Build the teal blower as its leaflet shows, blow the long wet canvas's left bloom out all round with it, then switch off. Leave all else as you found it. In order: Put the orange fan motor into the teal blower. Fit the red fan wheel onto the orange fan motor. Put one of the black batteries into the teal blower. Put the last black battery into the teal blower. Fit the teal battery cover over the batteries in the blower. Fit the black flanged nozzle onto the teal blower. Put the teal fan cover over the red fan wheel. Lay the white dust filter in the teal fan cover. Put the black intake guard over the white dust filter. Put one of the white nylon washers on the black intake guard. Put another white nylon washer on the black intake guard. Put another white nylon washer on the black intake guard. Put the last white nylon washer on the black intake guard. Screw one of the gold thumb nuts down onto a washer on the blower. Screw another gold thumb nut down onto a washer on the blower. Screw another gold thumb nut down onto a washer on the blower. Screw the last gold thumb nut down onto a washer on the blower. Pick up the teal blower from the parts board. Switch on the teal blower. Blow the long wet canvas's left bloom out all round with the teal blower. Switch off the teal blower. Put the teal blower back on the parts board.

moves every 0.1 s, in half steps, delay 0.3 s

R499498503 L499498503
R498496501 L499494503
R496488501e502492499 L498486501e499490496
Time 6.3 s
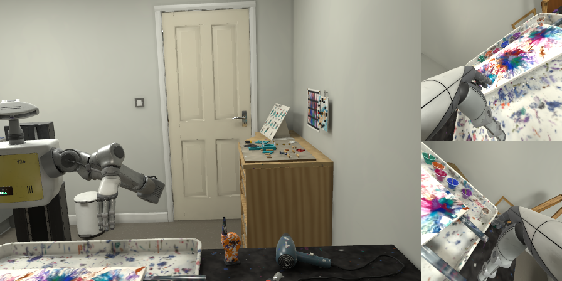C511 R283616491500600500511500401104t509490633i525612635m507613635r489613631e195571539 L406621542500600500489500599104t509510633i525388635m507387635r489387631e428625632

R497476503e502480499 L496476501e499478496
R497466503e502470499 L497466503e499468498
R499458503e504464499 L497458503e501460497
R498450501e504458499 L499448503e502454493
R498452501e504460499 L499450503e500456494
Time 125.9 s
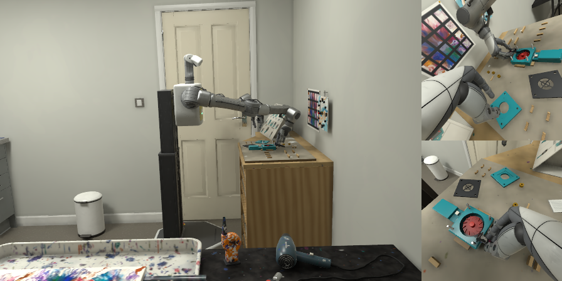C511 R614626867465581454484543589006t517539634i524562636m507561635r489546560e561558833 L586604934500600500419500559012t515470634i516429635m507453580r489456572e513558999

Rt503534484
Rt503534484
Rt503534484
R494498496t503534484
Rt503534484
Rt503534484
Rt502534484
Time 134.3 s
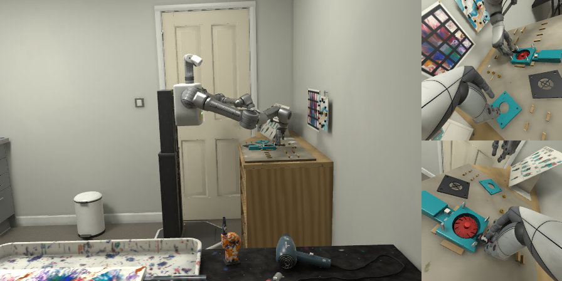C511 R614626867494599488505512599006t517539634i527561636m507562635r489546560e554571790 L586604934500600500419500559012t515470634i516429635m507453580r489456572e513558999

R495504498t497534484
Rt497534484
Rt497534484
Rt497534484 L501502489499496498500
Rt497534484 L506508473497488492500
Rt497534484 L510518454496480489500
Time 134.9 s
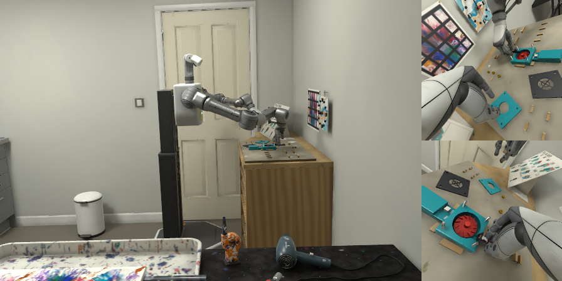C511 R614626867500599489506511599007t517539634i527561636m507562635r489546560e553571786 L586604934500600500419500559012t515470634i516429635m507453580r489456572e513558999

Rt497534484 L515526438495472485500
Rt497534484 L520528428494466481500
Rt497534484 L520530421493464479500
Rt497534484 L519532420494464477500
Rt497534484 L519532420494464477500
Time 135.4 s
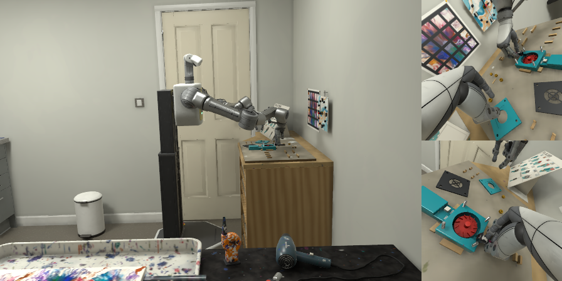C511 R614626867500599489506511599007t517539634i527561636m507562635r489546560e553571786 L589608925508600498412508547012t515470634i516429635m507453580r489456572e517572999

Rt497534484 L520530421493464479500
Rt497534484 L518530424494466481500e517572395
Rt497534484 L514524436496472482500e514552411
Rt497534484 L509518453497480486500e508538432
Rt497534484 L505510471497486491500e504522456
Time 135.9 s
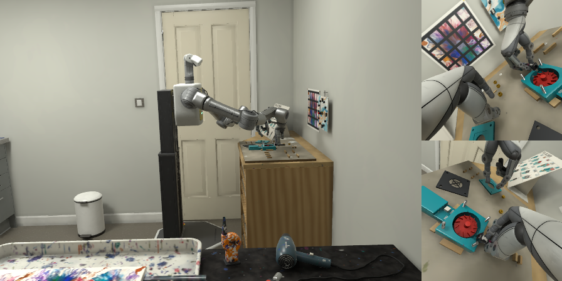C511 R614626867500599489506511599006t517539634i527561636m507562635r489546560e553571786 L596616904528596497405528514012t515470634i516429635m507453580r489456572e523601987

Rt497534484 L500504487
Rt497534484
Rt497534484
Rt497534484
Rt497534484
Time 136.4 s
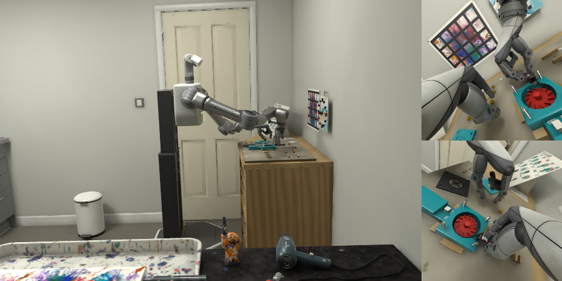C511 R614626867500599489506511599006t517539634i527561636m507562635r489546560e553571786 L599621893538593499407538496012t515470634i516429635m507453580r489456572e525610971

Rt497534484 L500498500
Rt497534484
Rt497534484
Rt497534484
Rt497534484
Rt497534484
Rt497534484
R495502498503500497500t497534484
R496500495506500494500t497534484
R496500495508500493500t497534484
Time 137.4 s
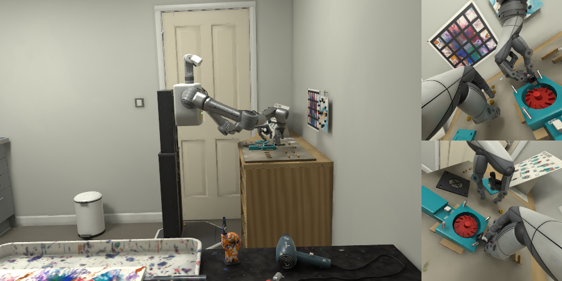C511 R614626867500599489506511599006t517539634i527561636m507562635r489546560e553571786 L599621894538593499407538497012t515470634i516429635m507453580r489456572e525610971

R496500495508500493500t497534484
Rt497534484i495483492 L500498500
Rt497533484
R499502498t497533484
Rt497533484m499484491
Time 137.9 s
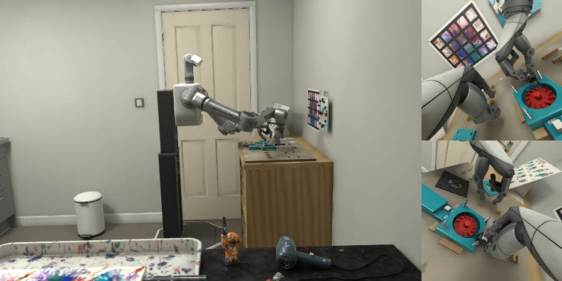C511 R614625866505600495506505600006t517539634i527561636m507562635r489546560e551573782 L599621894538593499407538497012t515470634i516429635m507453580r489456572e525610971

R500502500t497533485i497482493
R500502500t497533485m498485492
R499500498501502497500t497534485
R497498497t497534485i495483493
R497498497501500496500t497534485
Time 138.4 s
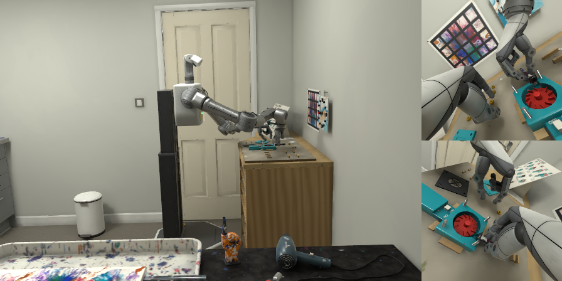C511 R614626866505600495506505600006t517539634i528561636m509561635r489546560e550574782 L600621894538593499407538497012t515470634i516429635m507453580r489456572e525610971

Rt497534485
Rt497534484
R497500499t497534484
Rt498534484
Rt498534484
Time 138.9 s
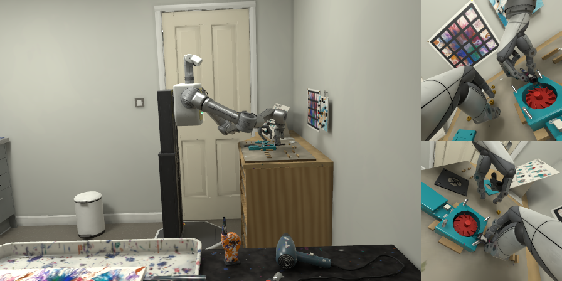C511 R614626866507600495507504600006t517539634i528561636m507562635r489546560e550574781 L600621894538593499407538497012t515470634i516429635m507453580r489456572e525610971

Rt498534484
R497498499496500499500t498534484
R498498501491500499500t498533484
R499500503489500499500t498533484i494482492
R496502501491500499500t498533484
R496504501493498498500t498533485
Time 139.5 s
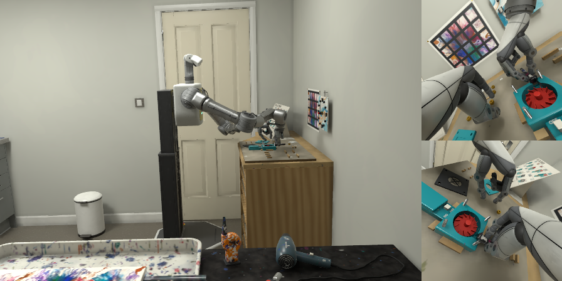C511 R614626866507600494507505600006t517539634i528561636m507562635r489546560e550574781 L600621894538593499407538497012t515470634i516429635m507453580r489456572e525610971

R498506501t498533485
R498506501497500499500t497533485
R497506499t497533485
R497506499t497533485
R497508499t497533485
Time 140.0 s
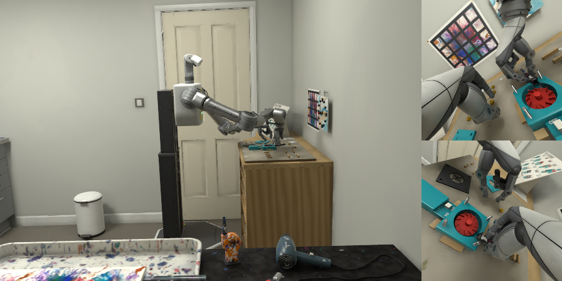C511 R614627866508599487507512599006t517539634i526561636m506561635r489546560e551573784 L600621894538593499407538497012t515470634i516429635m507453580r489456572e525610971

R497508499t497533485
R497506499t497533485
R497504499498500501500t497533485m499484491
R497504499t497533485
Rt497533485
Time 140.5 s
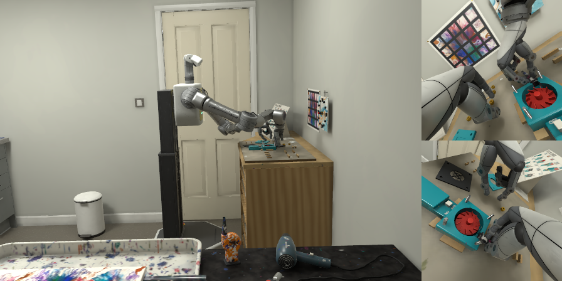C511 R614629866508599487507513599007t517539634i526561636m506562635r489546560e551574784 L600621894538593499407538497012t515470634i516429635m507453580r489456572e525610971

Rt497533485
Rt497533485
Rt497533485
R497500499501500502500t497533485
R500500500t497533485
R500502500501500502500t497533485
Rt496533485
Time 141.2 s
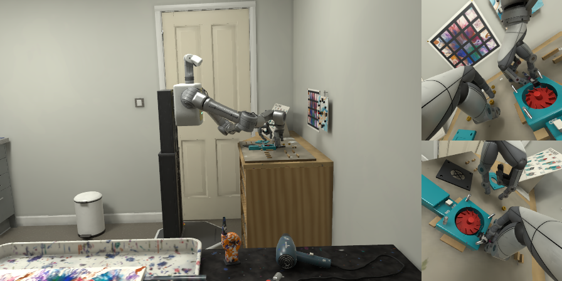C511 R614630866507599486507514599006t517539634i526561636m506561635r489546560e551574785 L600621894538593499407538497012t515470634i516429635m507453580r489456572e525610971

Rt496533485
Rt496533485
Rt496533485
Rt496526490i497486495m500488494
Rt498509497i499495498m500496498
Rt500499500i500501500m499500500
Rm499501500
Ri500502500
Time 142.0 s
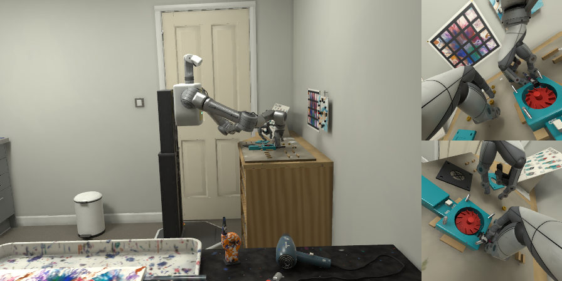C511 R614630866505599486506514599007t516538634i526561636m507561635r489546560e552574786 L600621894538593499407538497012t515470634i516429635m507453580r489456572e525610971

Rt500500499m500501499
Rt500498499i500504500m500503499
R498498501t499495500i500510501m500507500r500499503
Rt499495500i500511500r500498506
Rt500498501i500511501m501503501r500498508
R499500503i500511501r500498507
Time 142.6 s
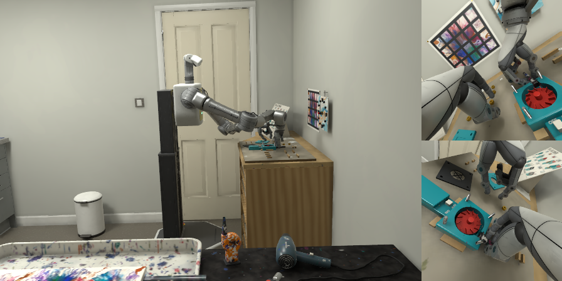C511 R614630866505599486506514599011t516535634i526562635m506564635r489546560e552574786 L600621894538593499407538497012t515470634i516429635m507453580r489456572e525610971

Rt500501500i500510502r500499505
R499498503
R499488503i501510503r500500502
R499476503i501510503
R497468503
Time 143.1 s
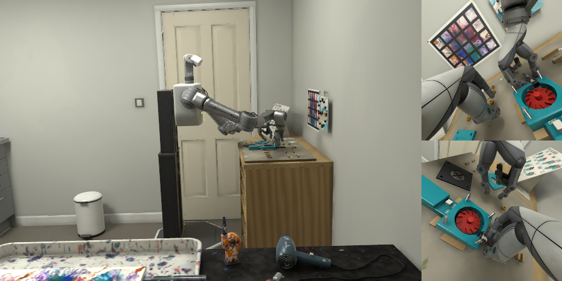C511 R614630866505599486506514599020t515532635i525567633m507569636r489543569e552574785 L600621893538593499407538497012t515470634i516429635m507453580r489456572e525610971

R496464501i500496500
R497458499i500493499
R497452499i500493499
R497456499
R497466499
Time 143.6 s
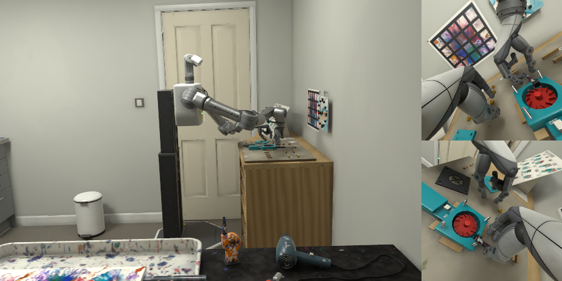C511 R614623867506599486506514599023t516532634i526574636m507569636r489543571e553570784 L600621894538593499407538497012t515470634i516429635m507453580r489456572e525610971

R498482501501500502500
R498494501
hold
hold
R492488490500506500500 L496482501t499504500i500496500
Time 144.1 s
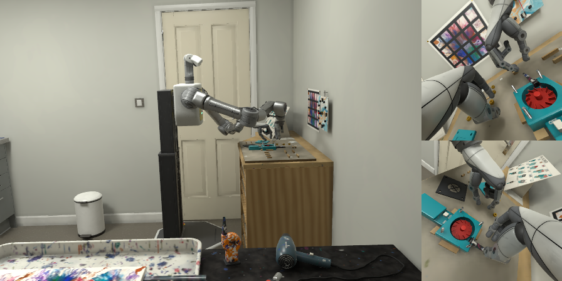C511 R614615866505599486506513599021t516532634i526569636m507569636r489543571e554566784 L600621894538593499407538497012t515470634i516429635m507453580r489456572e525610971

R485478475502512499500 L496468506501502502500t499507500i500492500
R472478450504522499500 L495470523502508506500t499510500i500489500
R460484427506532500500 L495480546505516513500t498511500i499489500
R450484409506540500500e436506399 L494490574505524520500t498511500i500489500e489446592
R445484400508544499500 L492496589506528523500t498511500i500489500e481430612
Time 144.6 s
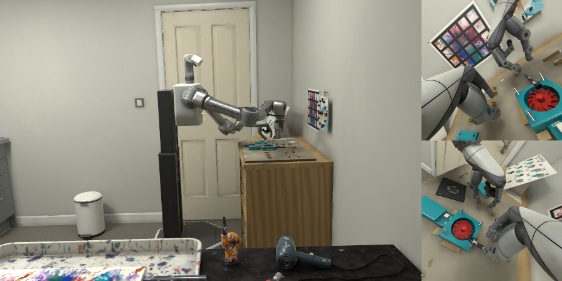C511 R613613864505599487511513599021t516532634i526569636m507569636r489543571e553566780 L600617894537593499407537497017t515473634i517426635m507453580r489456572e526609972

R442484399508546499500 L491496598506532525500t498511500i500489500
R444484399506548500500 L491496598506532525500t498511500i500489500
R446486396507546502500 L491496592506530523500t498511500i500489500
R446486396507546502500 L492500583505526521500t498511499i500489500
R449486407506542500500 L494510557503518516500t498511499i500489499
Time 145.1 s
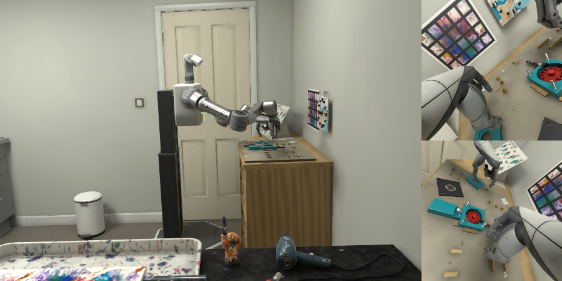C511 R600608840502600493547506588021t516532634i526569636m507569636r489543571e534568753 L597615914519598498404519521043t512489634i516408635m507453580r489456572e522594996

R458488419504536501500 L496522533501510510500t498510499i500491499
R468492437504528501500 L499532515
R476494455503520501500 L499532504501502502500
R486496477500510500500 L498518501
L498504501
